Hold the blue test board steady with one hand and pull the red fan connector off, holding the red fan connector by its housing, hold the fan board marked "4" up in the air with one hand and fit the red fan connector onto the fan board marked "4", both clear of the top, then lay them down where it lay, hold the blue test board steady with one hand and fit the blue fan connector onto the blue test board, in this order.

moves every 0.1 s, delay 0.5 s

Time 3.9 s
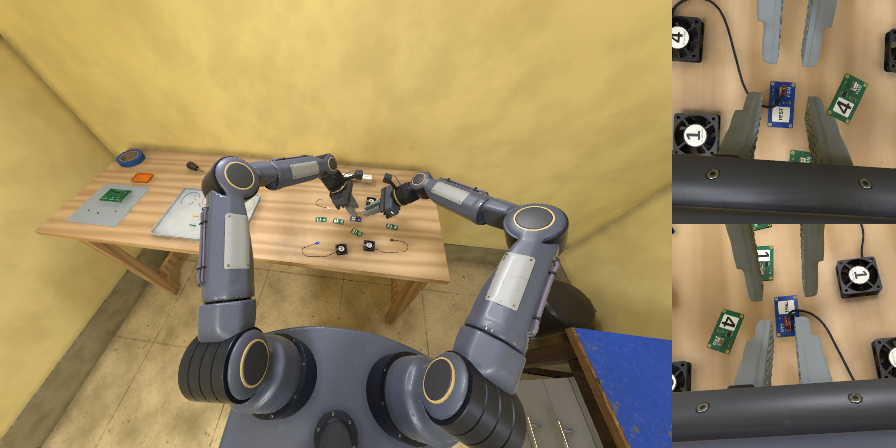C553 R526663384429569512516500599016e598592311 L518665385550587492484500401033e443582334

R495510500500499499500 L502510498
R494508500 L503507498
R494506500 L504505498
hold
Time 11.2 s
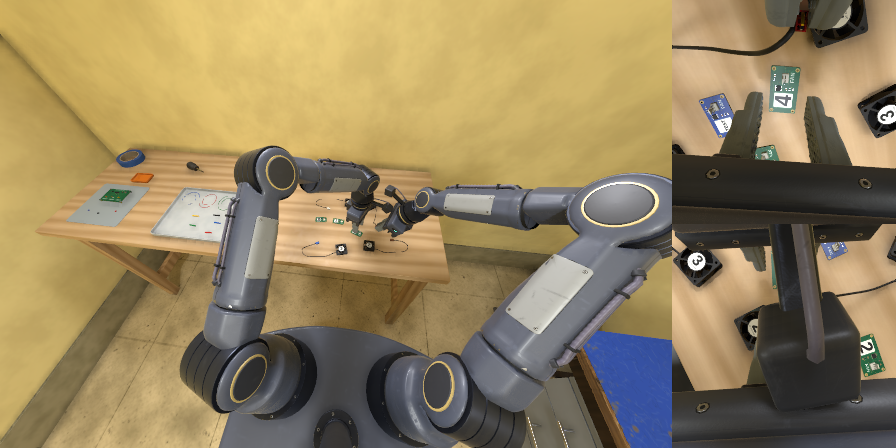C553 R534655359456586527549498587004e592556291 L519669369500600499448499414032e466569327

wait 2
L499507500
L499514500501501500500
L499516500
L499513499
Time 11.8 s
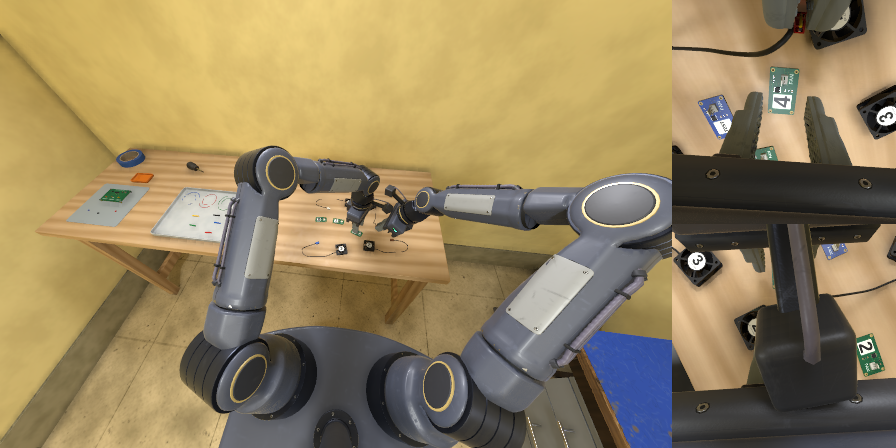C553 R534655359456586527549498587004e592556291 L519669369500600499448499414032e466569327

L499510499
L499508499
hold
hold
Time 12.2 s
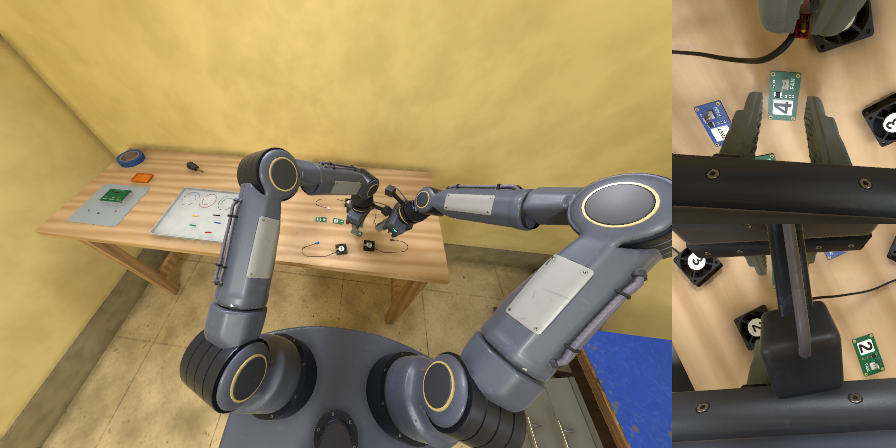C553 R534655359456586527549498587004e592556291 L519673369500600500448500415032e467571328

L499501500500499500468
hold
hold
hold
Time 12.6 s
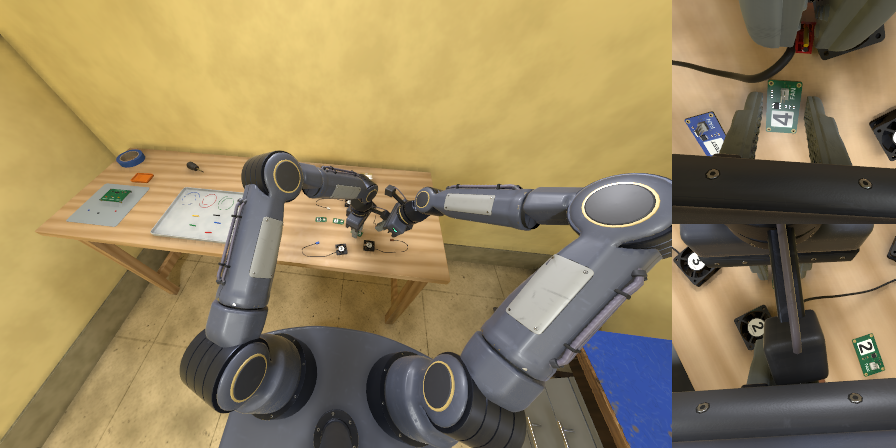C553 R534655359456586527549498587004e592556291 L519677369500600500447500415032e468573329

hold
L500501499
hold
L500500499
L500499499498500497500
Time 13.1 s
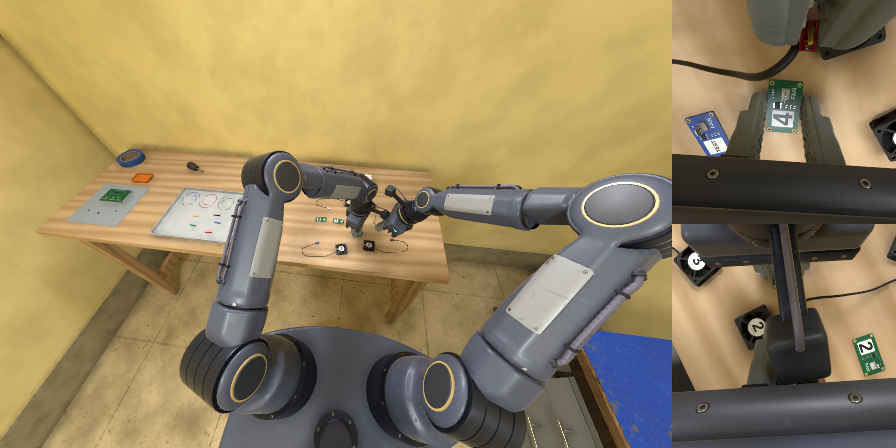C553 R534655360456586527549498587004e592556291 L519677369500600500448500415024e468573329

L500499499495500491500
L499498499492500486500
L499498499491500485500
L499499499490500485500
L499499499490500484500
L499500499491500484500
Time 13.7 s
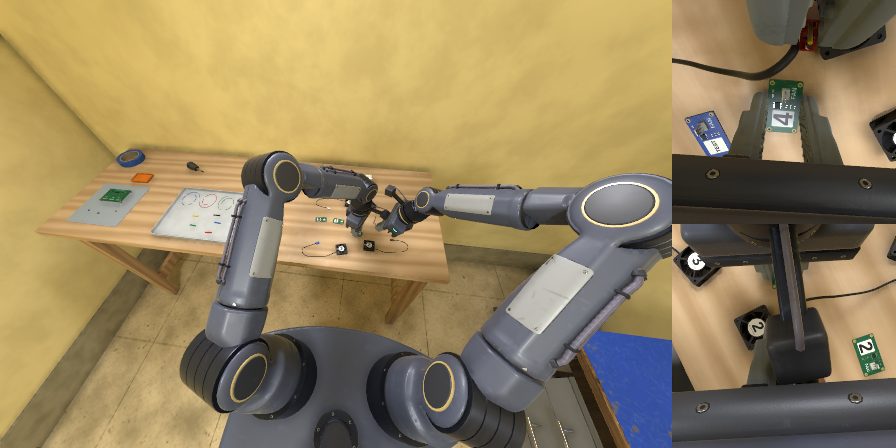C553 R534655360456586527549498587004e592556291 L519677369501600499448500414024e467573329

L499501499491500485500
L499502499491500485500
L500503498491500485500
L500503498493500488500
